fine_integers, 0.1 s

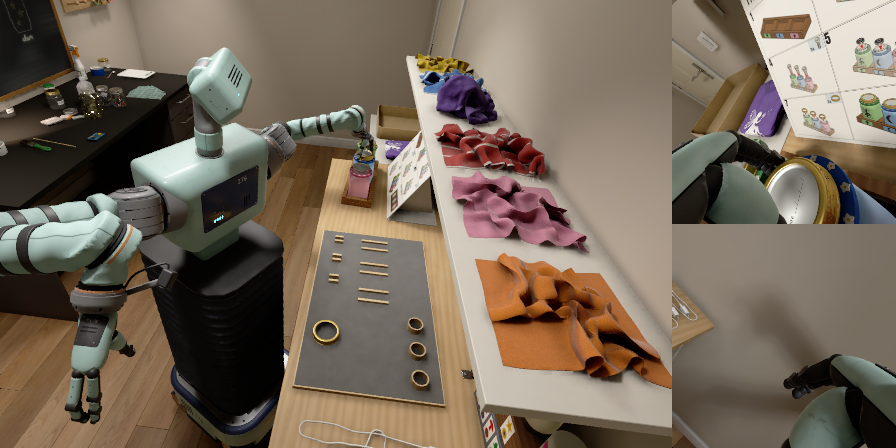R 358 -460 321, 0 0 -100, 50 -87 0, 81, tips 13 -10 103, 18 89 104, 3 90 105. L 80 716 149, 0 -1 -100, -3 -100 1, 81, tips 13 9 104, 18 -87 105, 3 -87 105. Base. Camera 758 -533 852, -42 67 -61, 81 58 7
35776,-45979,32142,-30342,-8131,-6,8060,1263,-1034,10330,1783,8899,10427,339,8964,10528,8038,71566,14940,31340,-482,-13,8060,1274,868,10383,1752,-8695,10498,310,-8719,10497,0,0,0

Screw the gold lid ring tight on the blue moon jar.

35769,-45977,32144,-30336,-8132,10,8060,1258,-1031,10331,1785,8896,10429,337,8961,10529,8104,71685,14999,31049,4845,36,8060,1276,894,10406,1747,-8694,10519,310,-8732,10484,5,-7,-4
